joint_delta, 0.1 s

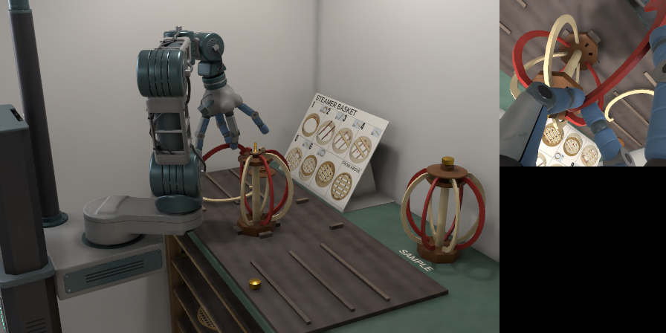R joints 36 -94 -27 122 48 74 -74, 396 15 271, 23 -3 -97, 10 100 0, 1, tips 0 -10 157, 98 0 156, 0 10 158, -97 0 155. Torso joints 571. Base. Camera -287 -1317 753, 45 82 -35, 87 -49 -2

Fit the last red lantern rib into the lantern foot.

R492566497508411522530499t500506497i500500500m500490495r500500500 B500500500
